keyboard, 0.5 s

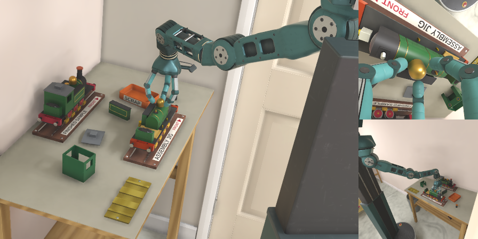R 47 881 1541, -7 96 -27, -25 -28 -93, 38, tips 0 -27 152, 24 14 153, -23 13 152. Base. Camera 1013, 7 52 85, 99 -12 0

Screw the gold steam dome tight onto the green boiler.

> a1 r1 q37
